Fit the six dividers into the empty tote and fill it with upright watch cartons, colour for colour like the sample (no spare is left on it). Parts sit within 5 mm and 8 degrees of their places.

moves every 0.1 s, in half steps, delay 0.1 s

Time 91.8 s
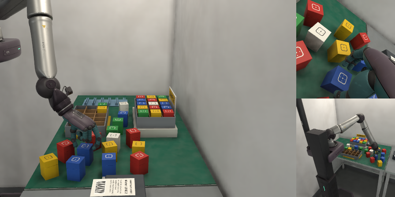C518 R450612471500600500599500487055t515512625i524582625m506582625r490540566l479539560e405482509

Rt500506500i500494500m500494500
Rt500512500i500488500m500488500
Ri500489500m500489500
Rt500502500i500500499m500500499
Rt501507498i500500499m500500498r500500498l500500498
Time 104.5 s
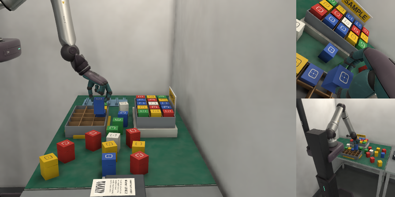C518 R451592546500600500600500507040t515519624i524575625m507575625r490543556l478542551e404458564

R498498500
hold
hold
hold
R498498496
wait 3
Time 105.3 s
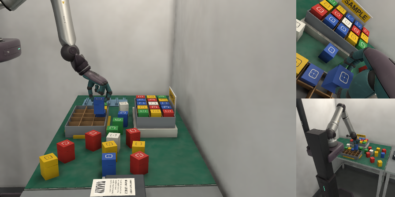C518 R451592546500600500600500507040t515519624i524575625m507575625r490543556l478542551e404458564

hold
R498520498500500498500
R500544498
R500574498498498498500
R502590500498498498500
R502588500e537592528
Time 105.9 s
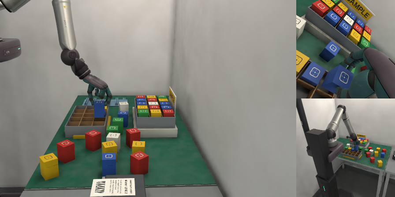C518 R451598546500600500600500507040t515519624i524575625m507575625r490543556l478542551e407463565

R502572498t501509499i499496500m499495499e529580521
R500546498t500503500i500499500m500498500e517552513
R498522498t500499500i500501500m500501500e508524506
Rt500497500i500503500m500503500e502508504
Rt500496500i500504500m500505500
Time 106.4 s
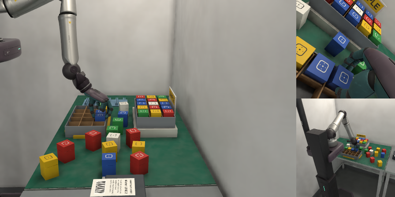C518 R452611546501600499600499508042t515518624i524575625m507575626r490543556l478542551e413477568

hold
Rr500498502l500499501
Rr500498506l501498505
R498494498r500500505l501499504
R502474496500498498500r500499504l501498504
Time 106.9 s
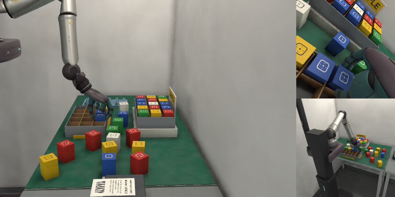C518 R452612546501600499600499508050t515514624i524579625m507580626r490541558l478540552e413478569

R511454487500496498500t500498500i500503500m500502500r500500502l501499504
R538450462500488500500r500500502l500499504
R565460433500480502500i500502500r500500502
R587476408500474502500r500500502
R597488397500470500500r500500502
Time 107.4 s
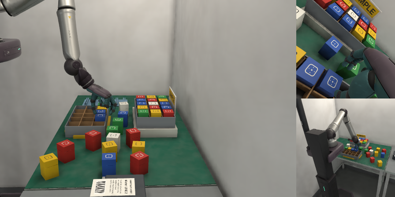C518 R457605541501600499599499513054t515513624i524582625m507582626r490541563l478539559e412472561

R600494393502470500500r500500502e510538376
R600496393502470500500
R598498393500470500500
R593500397500470500500
R581504412500474502500
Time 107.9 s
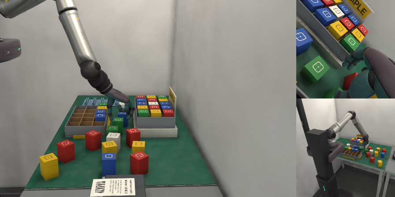C518 R478603520501600500594499534054t515512624i524582625m507582626r490541566l478539559e414479537

R562506431500480502500
R538504460
hold
hold
hold
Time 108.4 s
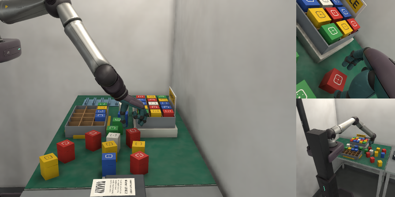C518 R490604507500600500589500546055t515512624i524582625m507582626r490541566l478539559e416493531

hold
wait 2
R498516502500498500500
R498530502
R498544502
R500542502498500500500
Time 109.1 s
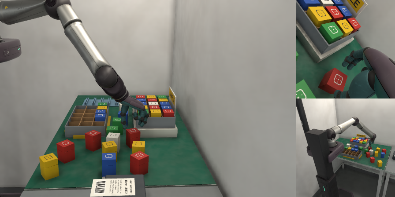C518 R491607507500600500589500546055t515512624i524582625m507582626r490541566l478539559e416495530

R498530502
R498516500
R498504500
R498500500500500498500t500506500i500494500m500494500
Rt500512500i500488500m500488500
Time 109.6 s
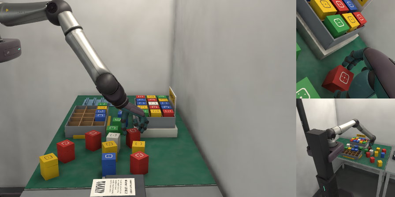C518 R491613507500600500589501546055t515512624i524582625m507582626r490541566l478539559e416500530

R498498500t500501500i500498500m500498500
Rt501505499i500498500m500498499r500500499
Rt501510498i499497499m499497498r500500497l501501498
Rt501514498i499493499m499493498l501501497
R498494500r500500497
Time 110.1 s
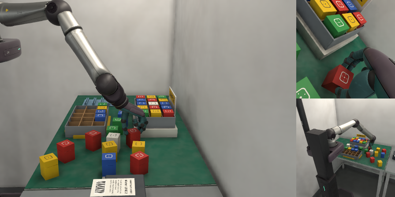C518 R491613507500600500589500546042t515519624i524576625m507576625r490541565l478539559e416500529

R498476502i500493499m500493499r500500497l501500498
R498450502l500500498
R496420502t500512498r500500497l500500498
R488400505500504500500i499494499l500500498
R465402520500512500500r500501497l500501498
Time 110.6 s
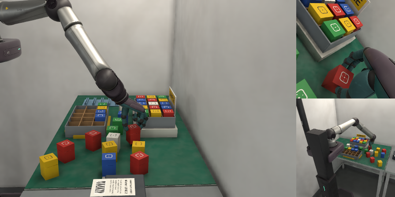C518 R491606507501600500589500546040t515519624i524575625m506575625r490541560l479540555e416495531

R438420541500522500500
R413452556500528500500
R398476567500530502500r499501498l500501498
R390492569500530502500
R388498570500530502500
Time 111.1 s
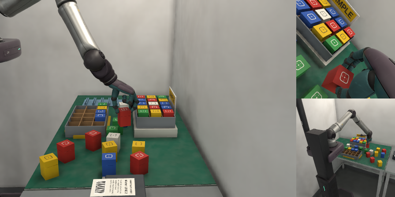C518 R479592515501600500594499533040t515519624i524575625m506575625r490542557l478541552e411472538

R386500570500530502500
R390500569500530502500
R407500557500526502500
R428500542500518502500
R455500524
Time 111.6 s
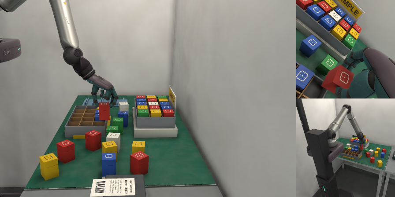C518 R457592529501600500599500513040t515519624i524575625m506575625r490542556l478541551e406460549

R475500511500506500500
hold
hold
R498498500
hold
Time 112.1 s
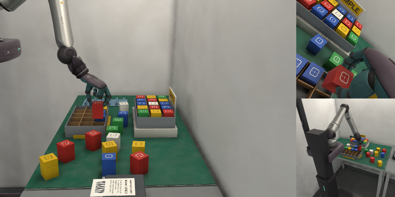C518 R452592532500600499600500507040t515519624i524575625m506575625r490542556l478541551e406459554

R498508500
R498530500
R500556498500498500500
R500582498498498500500
R500588498
R498582498e535584516
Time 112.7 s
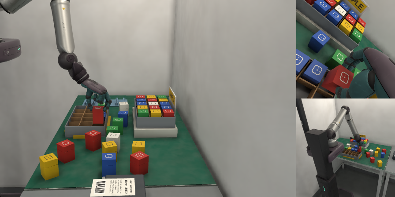C518 R452600532500600499600500508040t515519624i524575625m506575625r490542556l478541551e410466554

R498560498t500506499i500497500m500497499e525564513
Rt499500500i500499500m500499500e514538509
Rt500498500i500502500m500502500
R498502500t500496500i500504500m500504500
R498500500i500505500m500504500
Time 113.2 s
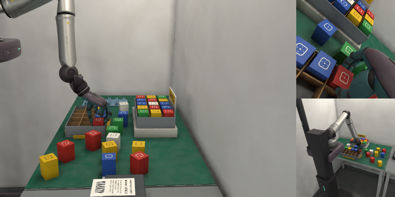C518 R452611532500600499600500508043t514517624i524576625m506576625r490542556l478541551e414478556

Ri500502500m500503500
Rt500498500i500501500r500500503l500500503
Rt501499500r500499504l500499503
R498488498r500498508l501498506
R498468498500502498500l500499503
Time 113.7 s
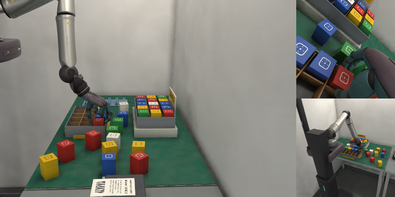C518 R452611532500600498600500508050t514514624i524579625m506580625r490542559l478541553e415478556

R499456486500512498500l500500503
R498454468500524500500r500500502l500500502
R499466450502534500500t500498500i500502500m500502500r500500502
R499478438502540500500
R499488432502542500500t500498500l501500501
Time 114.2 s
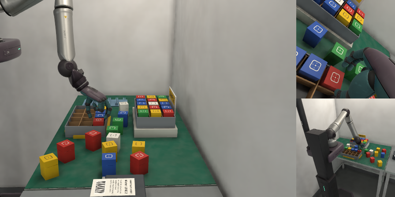C518 R452605528500600499600499498051t515514624i524580625m506580625r490540565l478540558e412471555

R500494430500544500500
R500498430500544500500
R500498430500544500500l500499501
R500500430502544500500
R498500430502544500500
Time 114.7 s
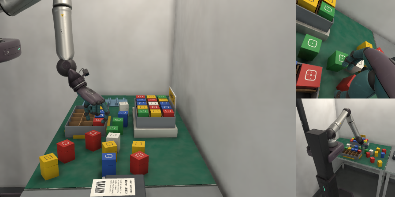C518 R452603514500600500594500467054t515512624i524581625m506582625r490540566l479539559e412471552

R497502432500542500500
R497504438500540500500
R498504452500530500500
R500502470500518500500
hold
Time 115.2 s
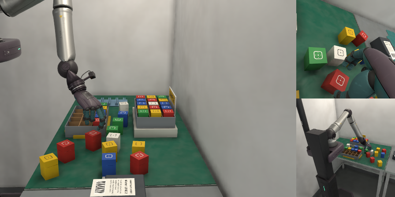C518 R452604501500600501581500442054t515512624i524581625m506582625r490540566l478539560e413473550

R498500496
hold
hold
hold
R498514500
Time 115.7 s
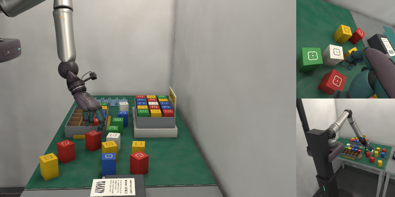C518 R452604499500600501579500439054t515512624i524581625m506582625r490540566l478539560e413474549

R496530500498502500500
R496544502
R496544502e517552521
R496530500e511538513
hold
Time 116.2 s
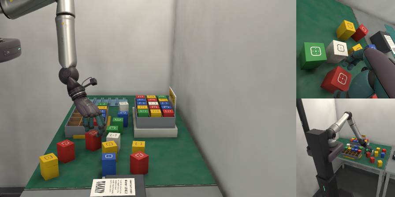C518 R452611499500600500579500438054t515512624i524581625m506582625r490540566l478539560e415480551

R498504500
Rt500506500i500494500m500494500
Rt500502500i500499500m500499500
Rt500507500i500497500m500497500r500500499l500500499
Rt500504500i500495500m500495500r500501500l501500500
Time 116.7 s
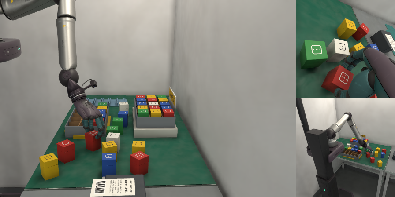C518 R452612499500600500579500438049t515515624i524579625m506579625r490540566l478539560e416483552

Rt500504500i500495500m500495500
Rt500499500i500495500m500495500
Rt500503500i500499500m500499500
Rt500508499i500497499m500497499r500500498l500500498
Rt501514498i499496499m500496498r500500497l500500497
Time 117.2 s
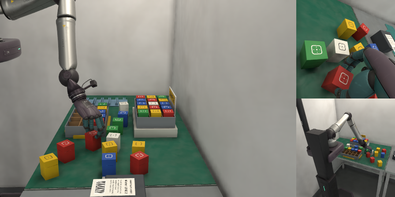C518 R452612499500600500579500438043t515517625i524575626m506575626r490541566l479539560e416483552

Rt501514498i499494499m500495498
R498494500t501514497i499493499m500493498r500500497l501500497
R498472500t501513498r500500497
R498444500l501501498
R496410506500498500500r500500497l500500498
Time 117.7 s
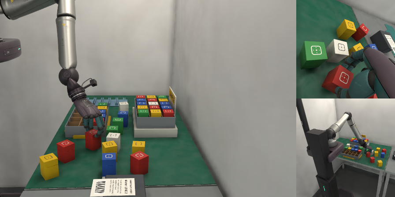C518 R452610499500600500579500438040t515519624i524575625m507575625r490540562l479539555e416482552

R491390520500492500500
R477404553500484500500r500501497l500500498
R465432590500476500500
R456466618500470500500
R451486630500468500500r500501498l500501499
